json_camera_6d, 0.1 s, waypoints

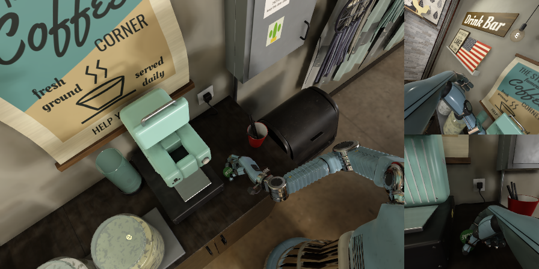R 117 155 1212, -56 52 64, -25 -85 47, 20, tips 17 57 128, 17 116 127, 7 69 80, -9 62 68, -20 61 59. L 36 275 359, -5 -65 76, 98 -17 -8, 108, tips 16 -23 126, 25 -155 127, 7 -155 127, -11 -156 122, -28 -156 103. Camera 1190, -9 -46 -88
{"right": {"position": [0.117, 0.155, 1.212], "rotation": [-0.790, -0.102, -0.605, -0.251, -0.846, 0.470], "gripper": 0.020, "thumb": [0.017, 0.057, 0.128], "index": [0.017, 0.116, 0.127], "middle": [0.007, 0.069, 0.080], "ring": [-0.009, 0.062, 0.068], "little": [-0.020, 0.061, 0.059]}, "left": {"position": [0.036, 0.275, 0.359], "rotation": [-0.186, -0.741, -0.645, 0.981, -0.174, -0.083], "gripper": 0.108, "thumb": [0.016, -0.023, 0.126], "index": [0.025, -0.155, 0.127], "middle": [0.007, -0.155, 0.127], "ring": [-0.011, -0.156, 0.122], "little": [-0.028, -0.156, 0.103]}}

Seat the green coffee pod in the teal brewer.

{"right": {"position": [0.120, 0.134, 1.157], "rotation": [-0.784, -0.104, -0.613, -0.252, -0.848, 0.466], "gripper": 0.003, "thumb": [0.017, 0.064, 0.127], "index": [0.018, 0.108, 0.126], "middle": [0.007, 0.068, 0.075], "ring": [-0.010, 0.062, 0.062], "little": [-0.020, 0.061, 0.054]}, "left": {"position": [0.036, 0.275, 0.359], "rotation": [-0.186, -0.741, -0.645, 0.981, -0.174, -0.083], "gripper": 0.108, "thumb": [0.016, -0.023, 0.126], "index": [0.025, -0.155, 0.127], "middle": [0.007, -0.155, 0.127], "ring": [-0.011, -0.156, 0.122], "little": [-0.028, -0.156, 0.103]}}
